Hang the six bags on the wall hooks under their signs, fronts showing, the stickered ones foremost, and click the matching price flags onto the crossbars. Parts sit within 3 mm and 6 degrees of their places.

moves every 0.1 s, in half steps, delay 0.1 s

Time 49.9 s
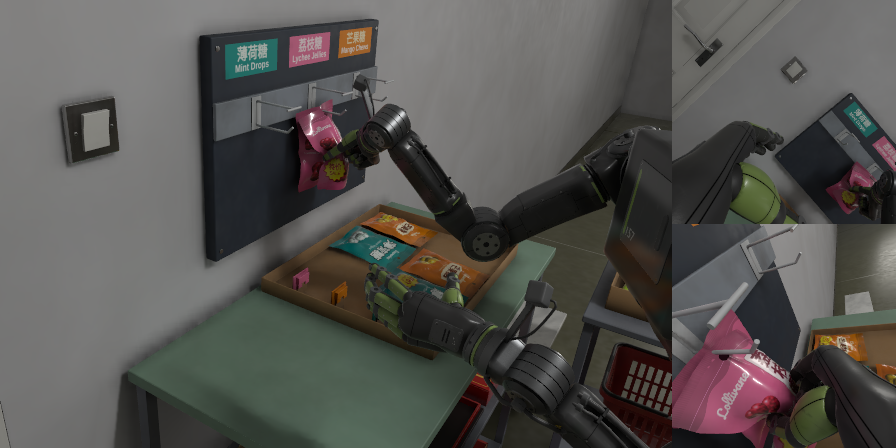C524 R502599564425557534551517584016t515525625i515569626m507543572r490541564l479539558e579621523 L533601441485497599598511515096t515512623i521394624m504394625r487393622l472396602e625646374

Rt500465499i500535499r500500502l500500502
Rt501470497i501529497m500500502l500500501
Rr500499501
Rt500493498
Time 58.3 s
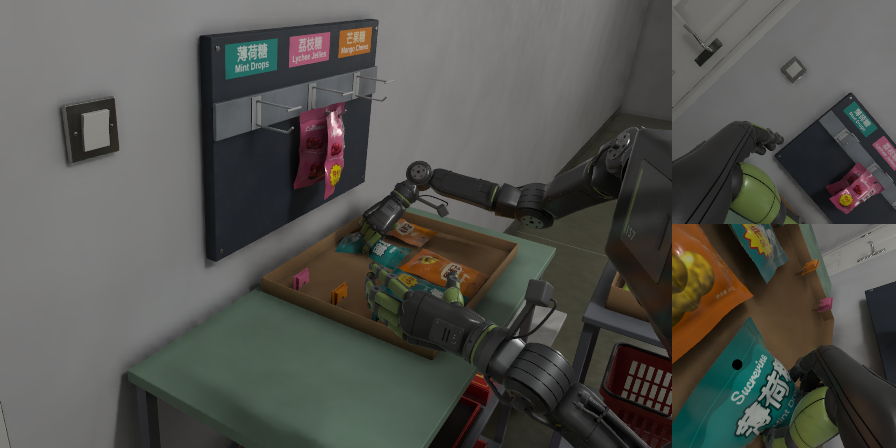C524 R529669596464590523447500415027t514514625i516569624m507543571r490540563l479539557e624625576 L533601441485497599598511515096t515512623i521394624m504394625r487393622l472396602e625646374

Rt502518497i502485497m500500497r500500497
Rt502517496i501486496m500500497r500500497l500500498
Rt501510499i500492499m500500497r500501497l500500498
Rt501504500i499498501m500500497l500501498
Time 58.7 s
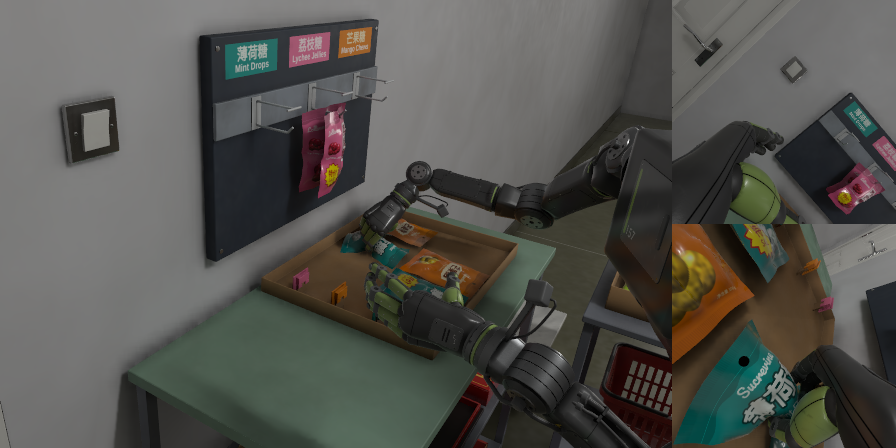C524 R529669596464590523447501415006t515528622i517555622m507543566r491540559l479539554e624625576 L533601441485497599598511515096t515512623i521394624m504394625r487393622l472396602e625646374

Rt501495502i499505503m500500497r500501498l500501498
Rm500501501r499502500l500502500
Rt500498501m500500504r499501503l500500503
Ri499501501m500500506r500500505l500499504
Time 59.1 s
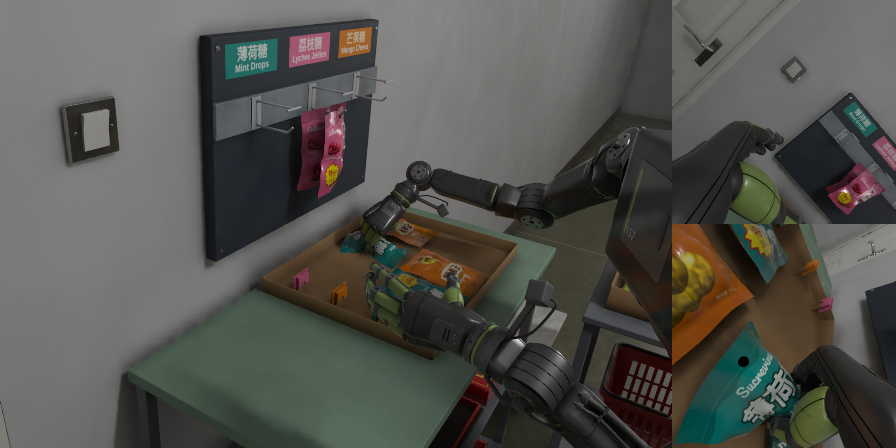C524 R529669596464590523447500415011t515525624i516558624m507544564r490541558l479541553e624625576 L533601441485497599598511515096t515512623i521394624m504394625r487393622l472396602e625646374

Rm500500505r500499505l500499504
R500498500m500500504
R500492500t501502500r500500502
R500482500i500499500l501500501
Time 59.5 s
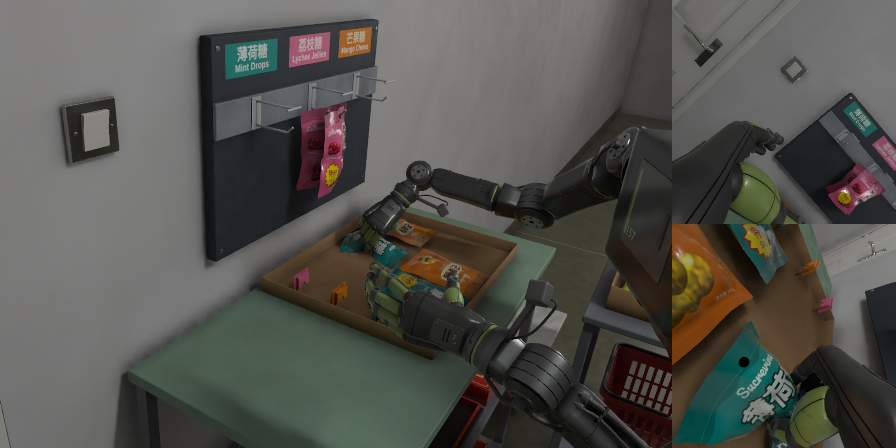C524 R529669596464591523447500415012t514524625i516559625m507543570r490540563l478540557e624625576 L533601441485497599598511515096t515512623i521394624m504394625r487393622l472396602e625646374

R502472499m499500501
R502460499
R501452497m500500501
R501452497i500498500
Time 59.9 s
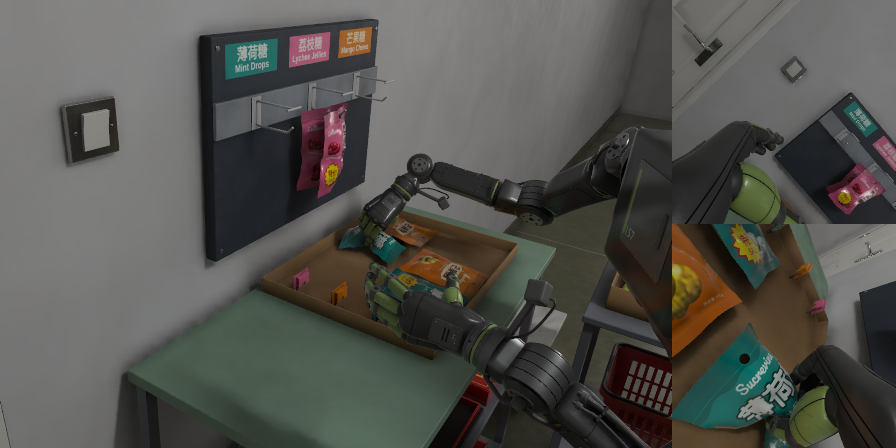C524 R529662596464591523447500415012t516524625i516559625m506543571r490541564l479540558e624623578 L533601441485497599598511515096t515512623i521394624m504394625r487393622l472396602e625646374

R501458497
R501468497i500497500
R501480497t500503499
R501488497
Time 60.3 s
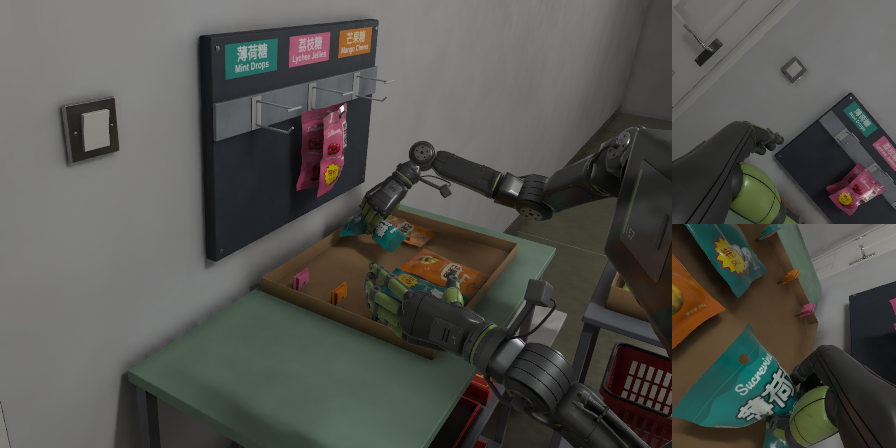C524 R529656596464591523447501415011t516525625i516558626m507543572r490541564l479540558e624621579 L533601441485497599598511515096t515512623i521394624m504394625r487393622l472396602e625646374

Rt500504499i501497499
hold
hold
R506484492498502501500
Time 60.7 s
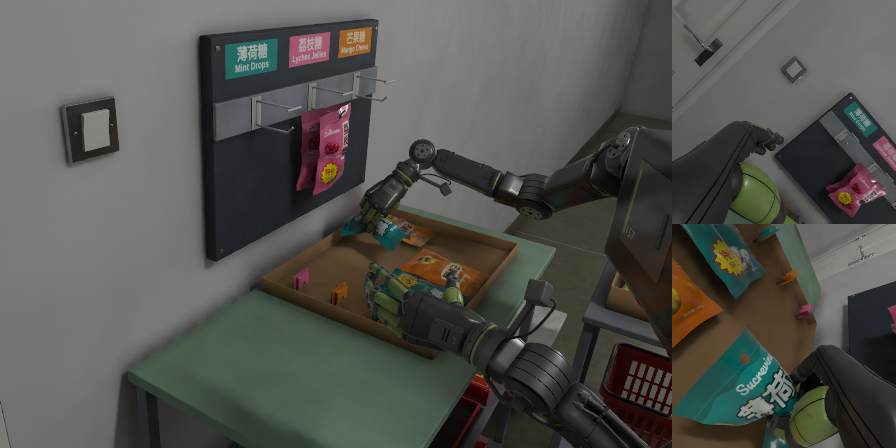C524 R529655596464591523447500415009t516526624i516557625m507543572r490541564l479540558e624621580 L533601441485497599598511515096t515512623i521394624m504394625r487393622l472396602e625646374

R510470480497506499500
R513464456496514493500
R513464433494524487500
R510470417496530480500
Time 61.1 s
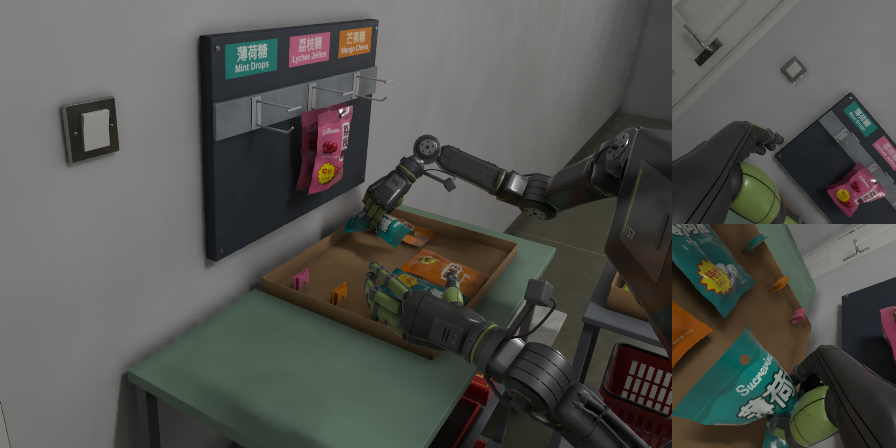C524 R531650589470592523440500420009t516526624i516557625m507543572r490541564l479540558e627621580 L533601441485497599598511515096t515512623i521394624m504394625r487393622l472396602e625646374

R508474412501532477500
R510476411505536477500
R515476414508538479500
R513480414508538485500e463516474
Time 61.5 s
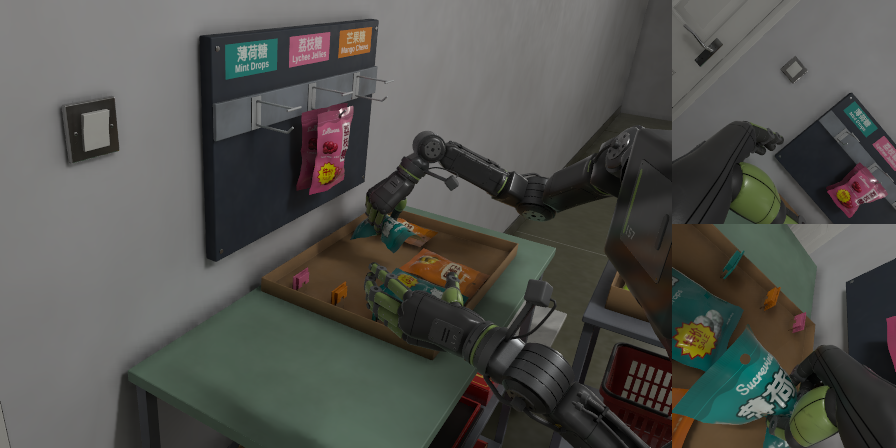C524 R534645571492595530423513437009t516526624i516557625m507543572r490541564l479540558e625622579 L533601441485497599598511515096t515512623i521394624m504394625r487393622l472396602e625646374

R505484417506540494500
R493488416501540504500
R483492419497538511500
R481496420495540518500
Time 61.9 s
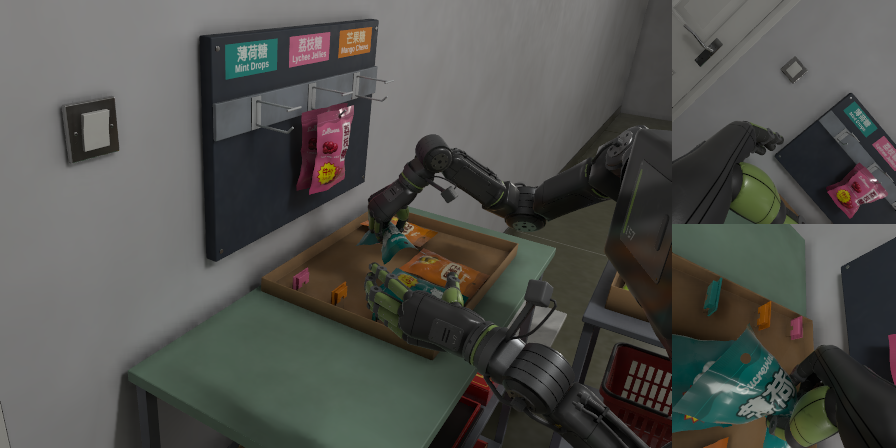C524 R535642553504594533409516463009t516526624i516557625m507543572r490541564l479540558e616626572 L533601441485497599598511515096t515512623i521394624m504394625r487393622l472396602e625646374

R481492418493542525500
R481480420489546533500
R479466425489550537500
R473450433485552538500
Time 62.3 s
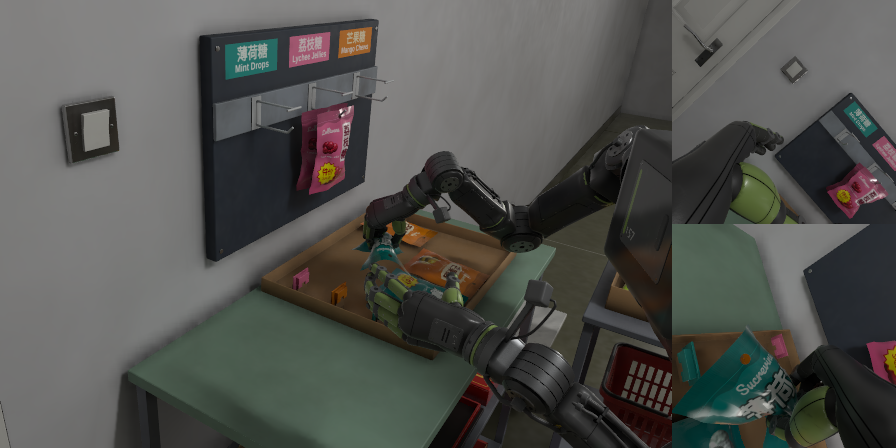C524 R529638534492596525400492500009t516526624i516557625m507543572r490541564l479540558e609635556 L533601441485497599598511515096t515512623i521394624m504394625r487393622l472396602e625646374

R468436437481554539500
R464430438477554539500
R463430440475552539500
R463436449475550541500
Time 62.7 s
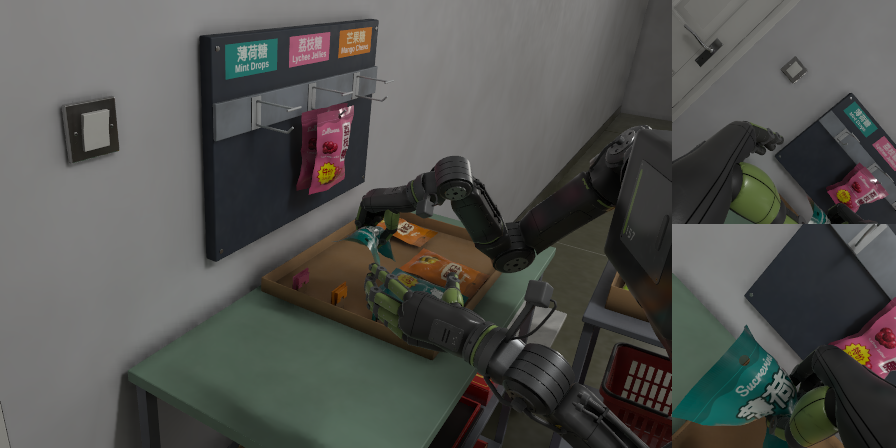C524 R520624520472595515415469543009t516526624i516557625m507543572r490541564l479540558e598637538 L533601441485497599598511515096t515512623i521394624m504394625r487393622l472396602e625646374

R465440461476550543500
R470446478476550543500
R472452492476552543500
R472454498475552541500e474480451
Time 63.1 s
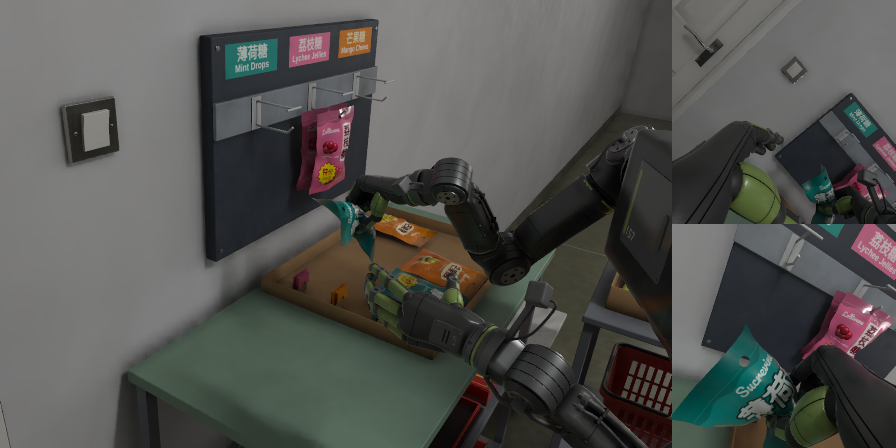C524 R513613514452587513445459573009t515526624i516557625m507543572r490541564l479540558e593636526 L533601440485497599598511515096t515512623i521394624m504394625r487393622l472396602e625646374

R469454501475552539500e460462473
R465454503472552538500t500502500e448446489
R461456502468552537500e443434491
R459456502466552534500e441422485
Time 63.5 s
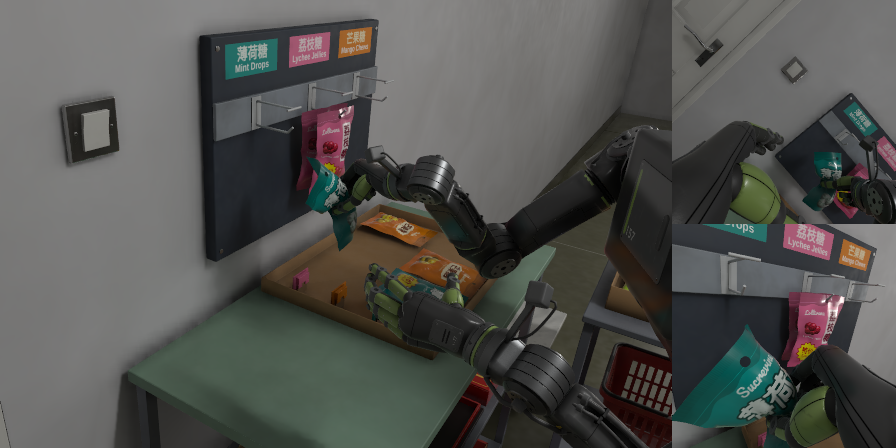C524 R503602514433572520496470595009t515525624i516557625m507543572r490541564l479540558e582624518 L533601441485497599598511515096t515512623i521394624m504394625r487393622l472396602e625646374

R457454503465550530500e446416469
R458454505466546525500e458420454
R461458508472538519500e465422456
R469470514483524512500e474438479
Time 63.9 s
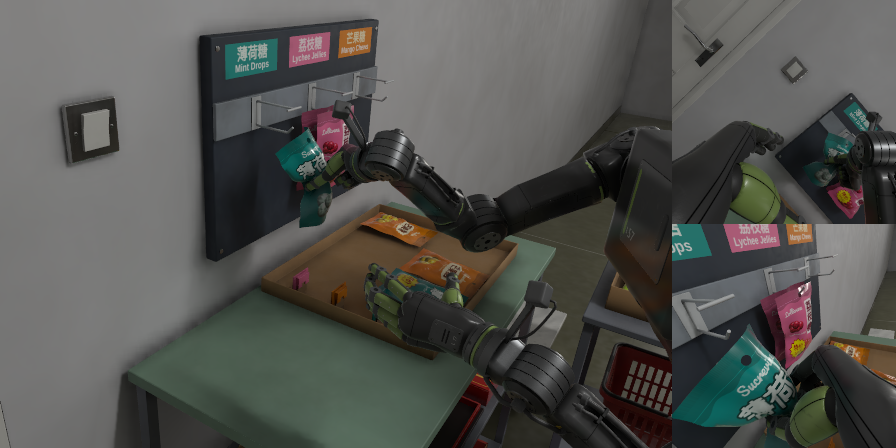C524 R493594514429565527530493595009t515526624i516557625m507543572r490541564l479540558e573611512 L533601440485497599598511515096t515512623i521394624m504394625r487393622l472396602e625646374

R478480517491512505500e484456501
R492490513e490476507
R500494506
hold
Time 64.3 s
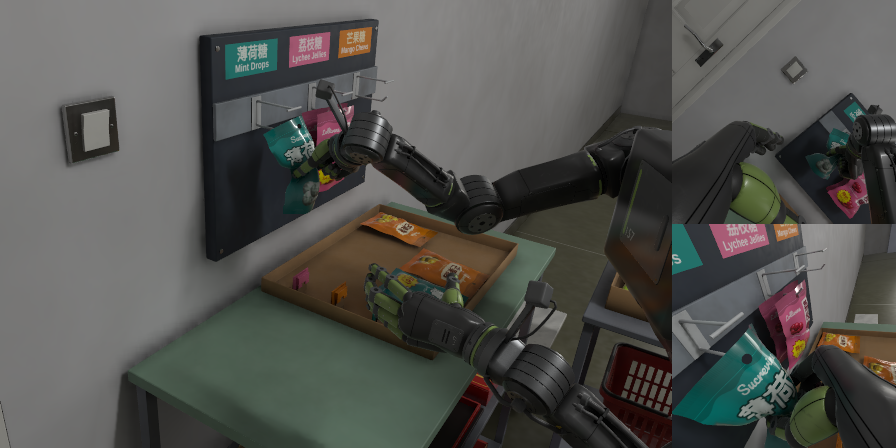C524 R489591517430565529538500592009t515526624i516557625m507543572r490541564l479540558e569600511 L533601441485497599598511515096t515512623i521394624m504394625r487393622l472396602e625646374

hold
hold
hold
R504498505
R504498507
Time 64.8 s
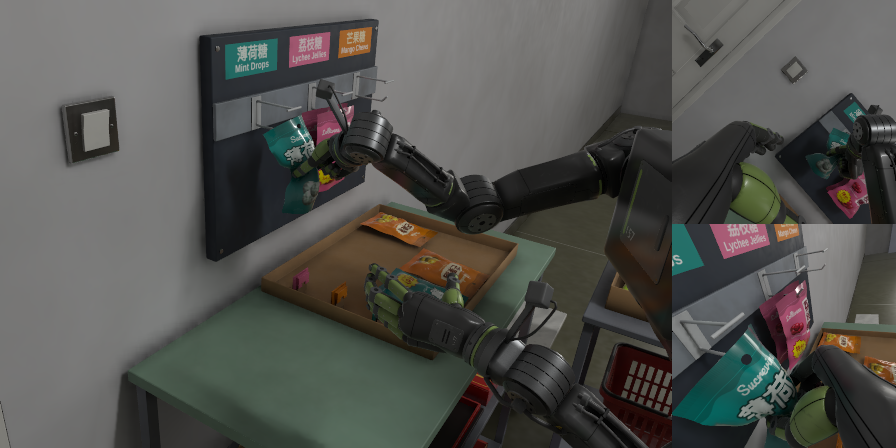C524 R489591516429565529538500593009t515526624i516557625m507543572r490541564l479540558e569600511 L533601440485497599598511515096t515512623i521394624m504394625r487393622l472396602e625646374

hold
hold
R503498501
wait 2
R502498512
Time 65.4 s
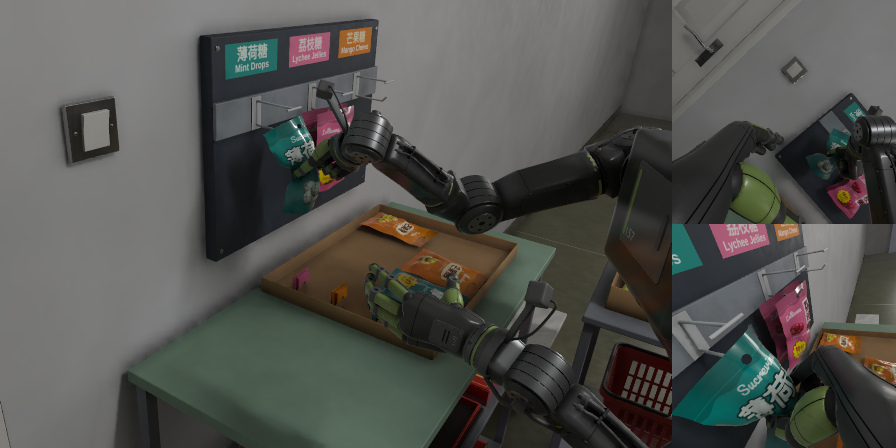C524 R489591517429565529538500593009t515526624i516557625m507543572r490541564l479540558e569601511 L533601440485497599598511515096t515512623i521394624m504394625r487393622l472396602e625646374

R498500521e497496518
R496502526500502500500e497494524
R494504527e496492522
R491508519e498496515
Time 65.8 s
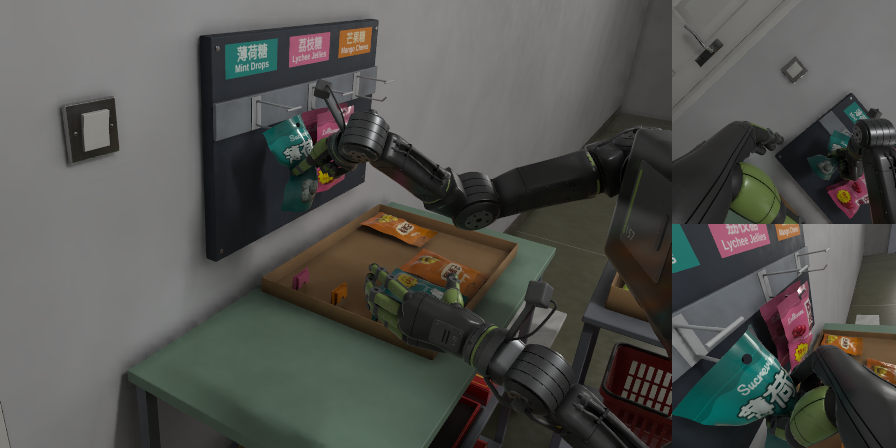C524 R488592522430564530539499592009t515526624i516557625m507543572r490541564l479540558e569600515 L533601441485497599598511515096t515512623i521394624m504394625r487393622l472396602e625646374

R492508513499500503500e497494509
R492510507e498496507
R492508507499502503500e497492505
R492508509e497492503
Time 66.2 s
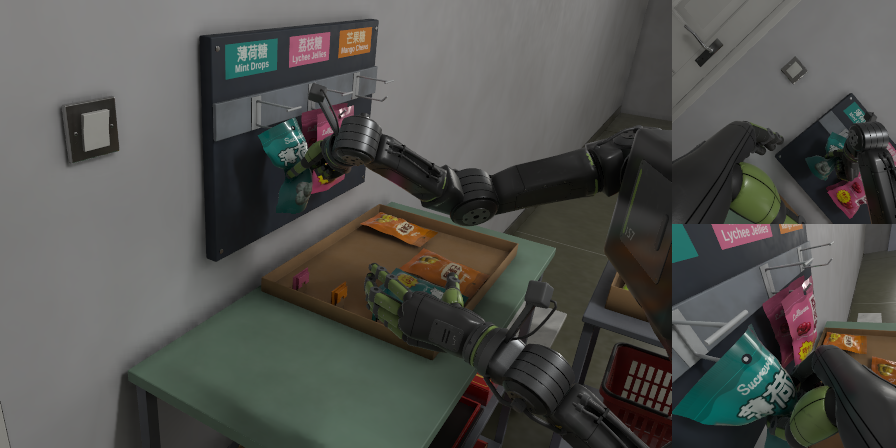C524 R485594523429564530539500592009t515526624i516557625m507543572r490541564l479540558e569600517 L533601440485497599598511515096t515512623i521394624m504394625r487393622l472396602e625646374

R492506507499502503500e497490503
R489508505495504506500e497490499
R487508504494508508500e496482493
R484508501491512511500e493474485
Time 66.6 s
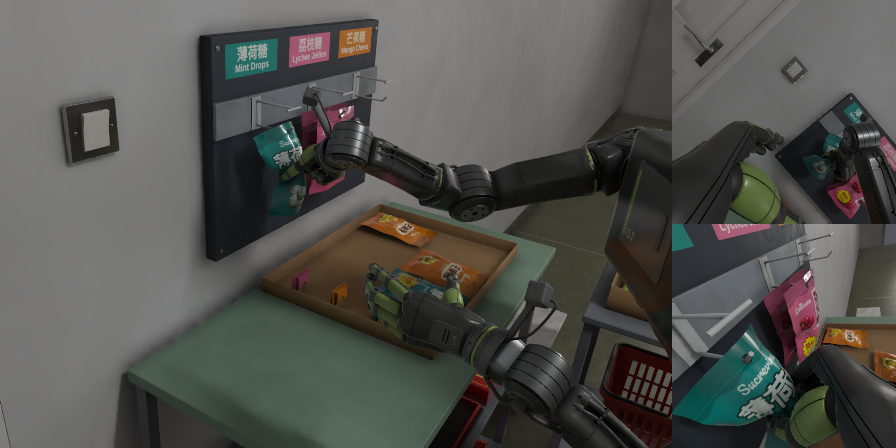C524 R482597524428562531543504590009t515526624i516557625m507543572r490541564l479540558e568597517 L533601441485497599598511515096t515512623i521394624m504394625r487393622l472396602e625646374

R481506500488516516500e492466480
R485506498490516516500e493468477
R491500499493512513500e495472483
R498500501495506506500
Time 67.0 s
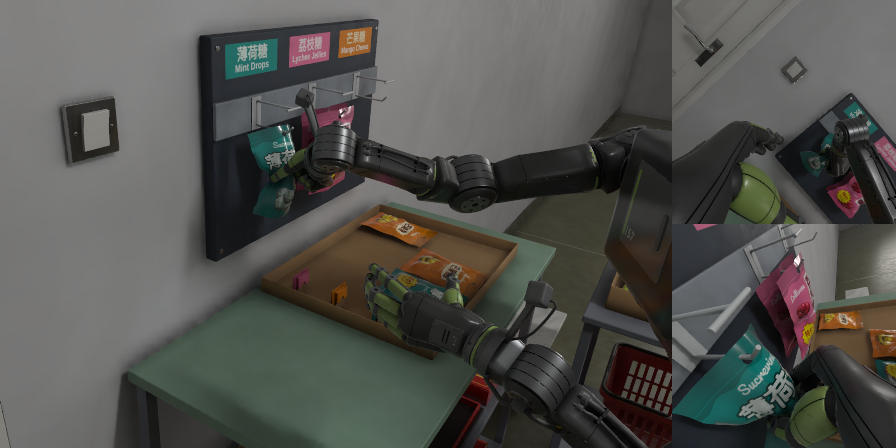C524 R478598524426557535551515584009t515526624i516557625m507543572r490541564l479540558e566590513 L533601440485497599598511515096t515512623i521394624m504394625r487393622l472396602e625646374

R501498502
hold
hold
hold
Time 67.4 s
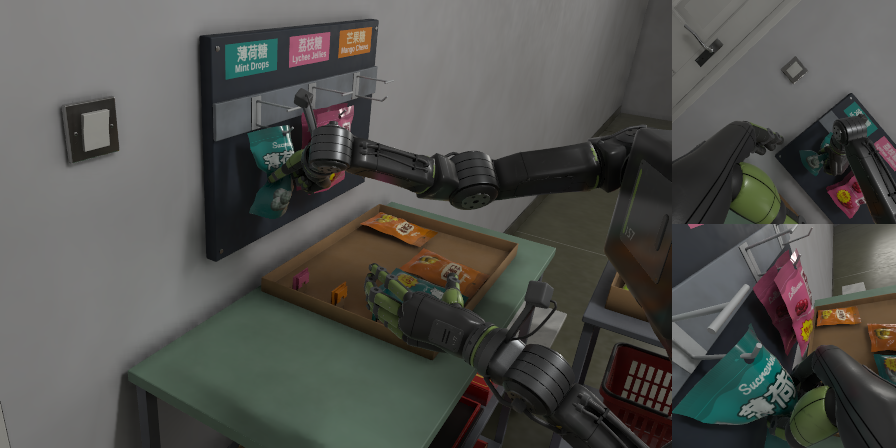C524 R477599524426557535552516584009t515526624i516557625m507543572r490541564l479540558e566590513 L533601441485497599598511515096t515512623i521394624m504394625r487393622l472396602e625646374

hold
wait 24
Rt500500501i499502500
Rt500486502i498519503m500500501r500500501l500500501
Rt500470500i498539501m500500502r500500502
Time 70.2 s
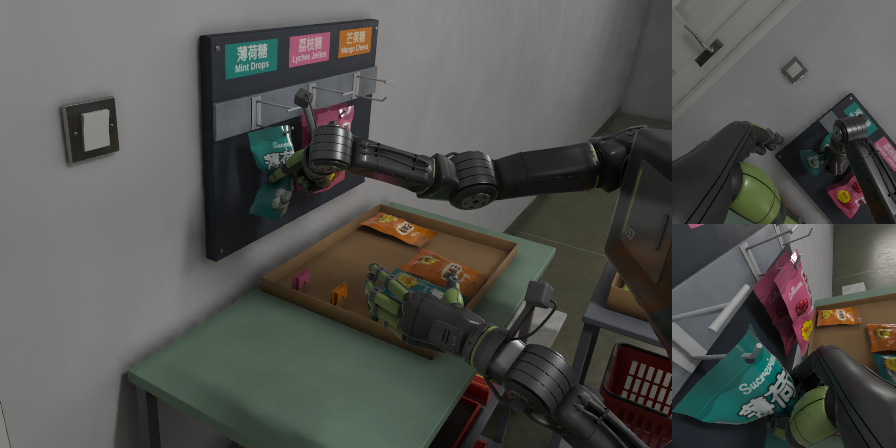C524 R477599524426557535552516584010t515525625i516558625m507543572r490541564l479540558e566590513 L533601440485497599598511515096t515512623i521394624m504394625r487393622l472396602e625646374

Rt501466497i500543497l500500502
hold
hold
hold
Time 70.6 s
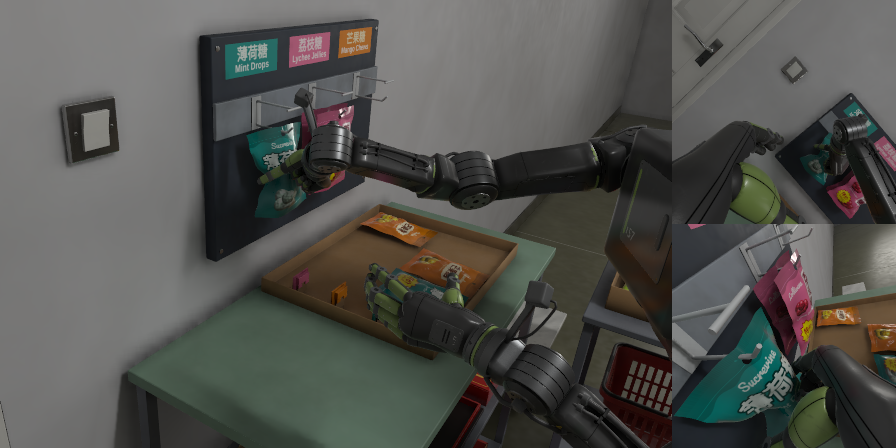C524 R477598524425557535552516584068t515490623i515603625m507543574r490541566l479539560e566590513 L533601440485497599598511515096t515512623i521394624m504394625r487393622l472396602e625646374

hold
hold
hold
hold
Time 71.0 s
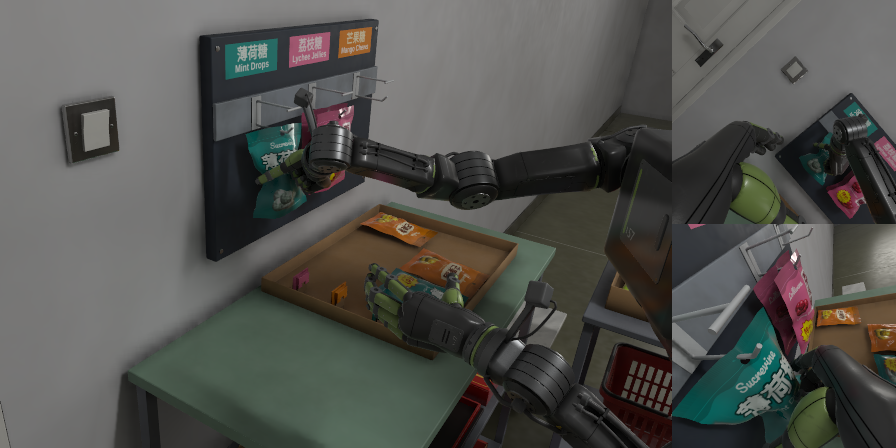C524 R477598524426557535552516584071t515488623i515604624m507543574r490541566l479539560e566590513 L533601440485497599598511515096t515512623i521394624m504394625r487393622l472396602e625646374

hold
hold
hold
hold
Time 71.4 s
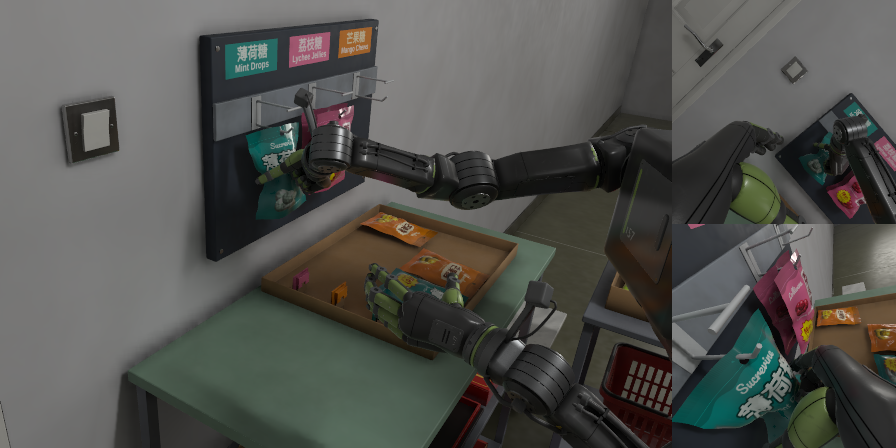C524 R477598524426557535552516584071t515488623i515604624m507543574r490541566l479539560e566590513 L533601440485497599598511515096t515512623i521394624m504394625r487393622l472396602e625646374

hold
hold
hold
hold
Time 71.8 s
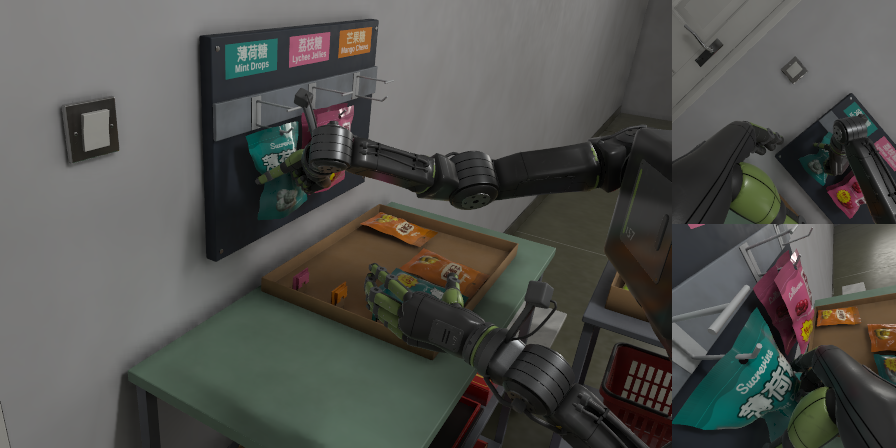C524 R477598524426557535552516584071t515488623i515604624m507543574r490541566l479539560e566590513 L533601440485497599598511515096t515512623i521394624m504394625r487393622l472396602e625646374

hold
hold
hold
R508498500
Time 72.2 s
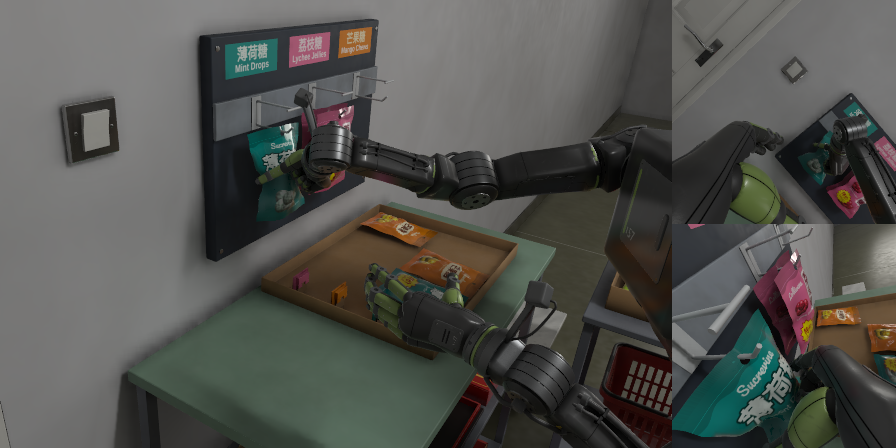C524 R477598524426557535552516584071t515488623i515604624m507543574r490541566l479539560e566590513 L533601440485497599598511515096t515512623i521394624m504394625r487393622l472396602e625646374

R515498495
R524498490e502512518
R531500486e501512525
R539504477500498500500e508536506
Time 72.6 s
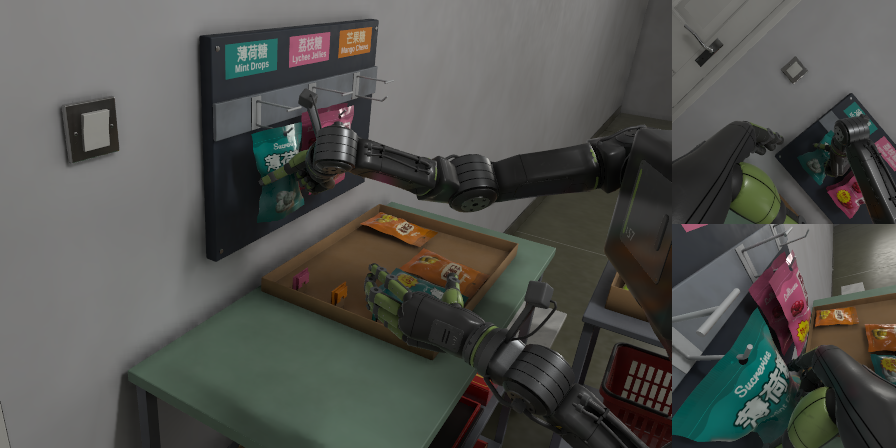C524 R480598522425557535552516584071t515488623i515604624m507543574r490541566l479539560e567592515 L533601440485497599598511515096t515512623i521394624m504394625r487393622l472396602e625646374

R546508467500494500500e521568473
R544516472497484499500e528582475
R538520482492474496500
R531526492490462495500
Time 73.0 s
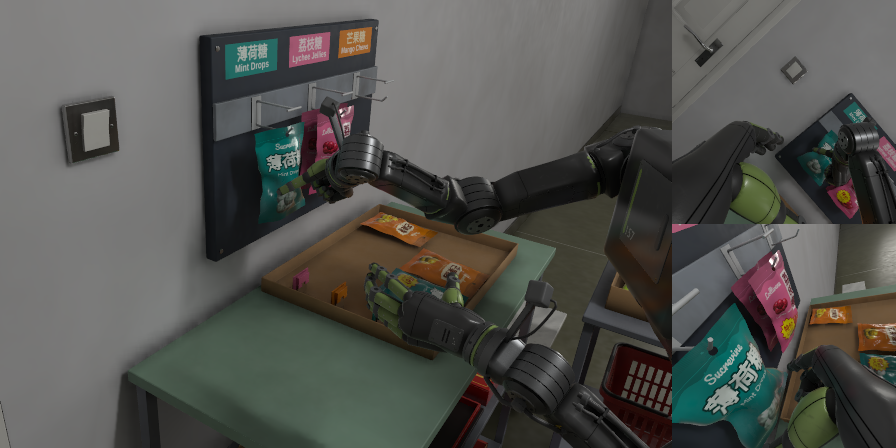C524 R490601515423558527544517588071t515488623i515604624m507543574r490541566l479539560e572608515 L533601440485497599598511515096t515512623i521394624m504394625r487393622l472396602e625646374

R527528498485452492500e528554563
R527530498481442491500e532550570
R528532495476436491500e541552563
R530534495474434491500e544546566
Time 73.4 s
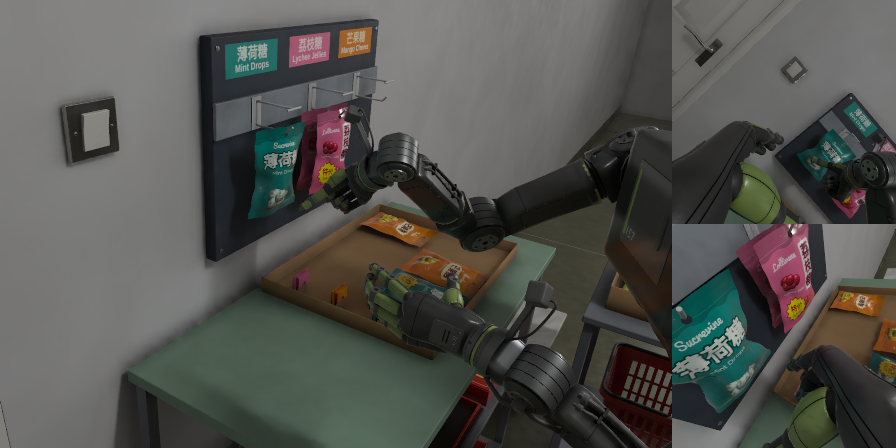C524 R495607513422562496515525596071t515488623i515604624m507543574r490541566l479539560e577618525 L533601441486497599598511515096t515512623i521394624m504394625r487393622l472396602e625646374

R529536493472434492500e544536572
R528538489471434494500e546536561
R529540487472436496500e550536547
R537540491474436498500
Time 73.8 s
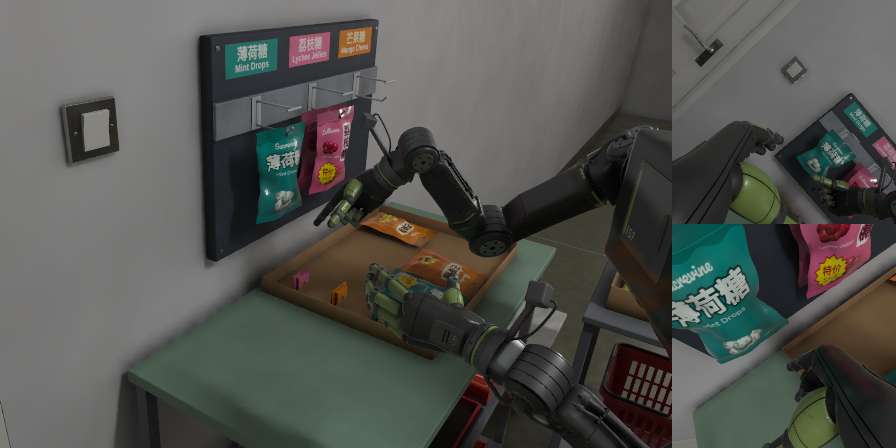C524 R501615509440560448470544585071t515488623i515604624m507543574r490541566l479539560e588627539 L533601441485497599598511515096t515512623i521394624m504394625r487393622l472396602e625646374

R547536504478438503500
R563524533488448510500
R574512556499456517500
R581510565507462523500
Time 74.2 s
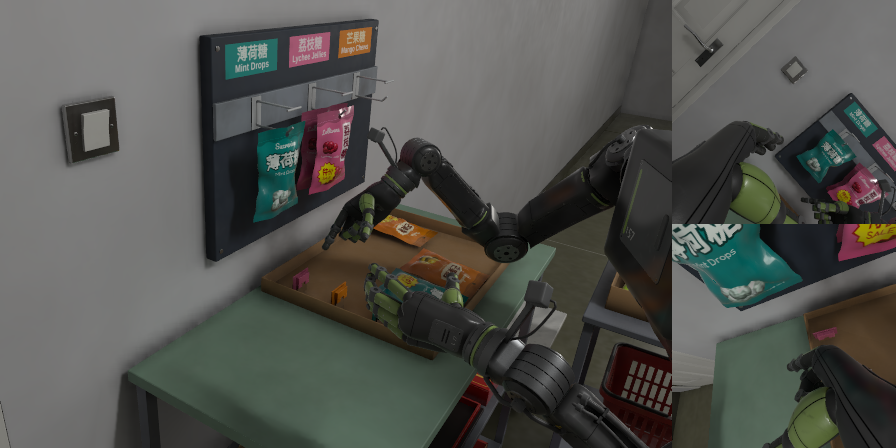C524 R515623512471549418433551555071t515488623i515604624m507543574r490541566l479539560e606635553 L533601441485497599598511515096t515512623i521394624m504394625r487393622l472396602e625646374

R580512563510466526500
R575514558515466527500
R566516557521464527500
R556516558529464525500
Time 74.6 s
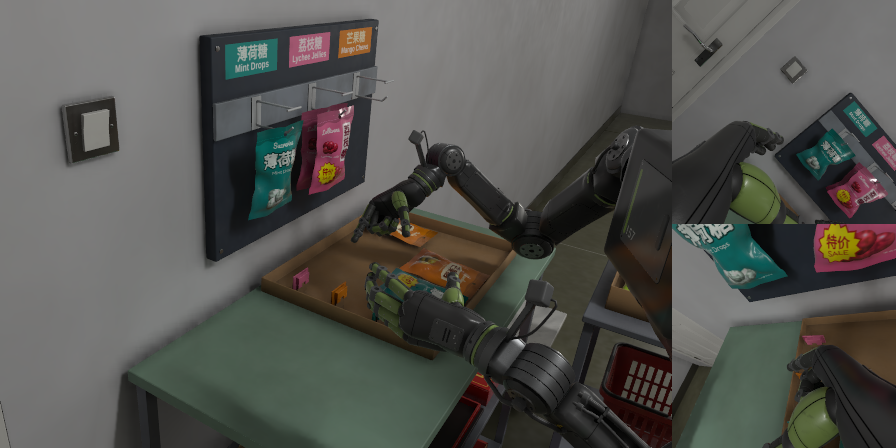C524 R530625524481552417415534540071t515488623i515604624m507543574r490541566l479539560e622637562 L533601441485497599598511515096t515512623i521394624m504394625r487393622l472396602e625646374

R548516560536464522500
R544516562541466523500
R543516562543466524500
R538514561548466525500
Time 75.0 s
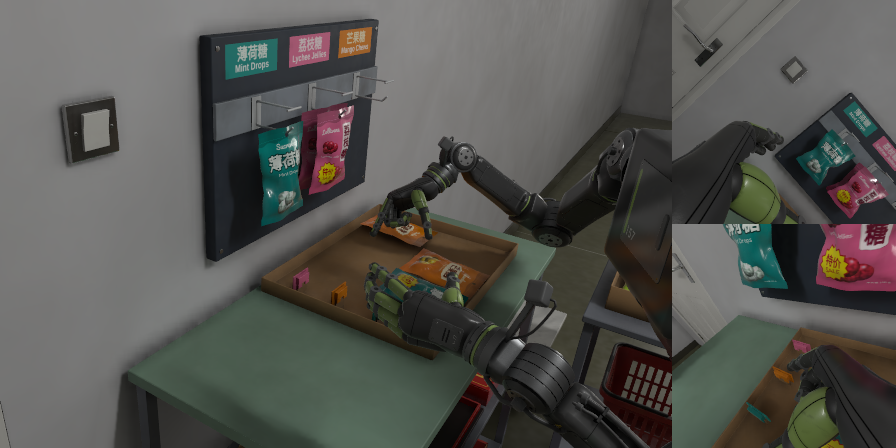C524 R543631539491572431402506519071t515488623i515604624m507543574r490541566l479539560e638632573 L533601441485497599598511515096t515512623i521394624m504394625r487393622l472396602e625646374

R537516560550466526500e544484520
R540522548549464529500
R544528534548460527500
R547530523548456527500
